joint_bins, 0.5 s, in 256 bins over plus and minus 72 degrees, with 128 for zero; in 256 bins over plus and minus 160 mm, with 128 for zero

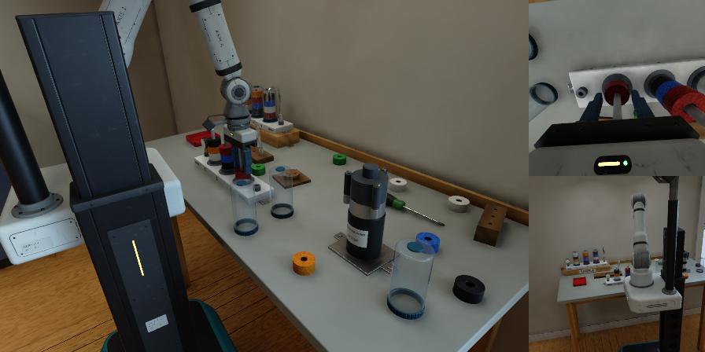R joints 99 27 138 0 14 -14, 8 -340 72, 0 0 -100, 100 8 0, 52. Torso joints 537. Base. Camera -808 3 465, 80 -41 -44, -48 -88 -6

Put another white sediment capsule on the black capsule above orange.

128 112 127 128 145 128 121 128 128 128 128
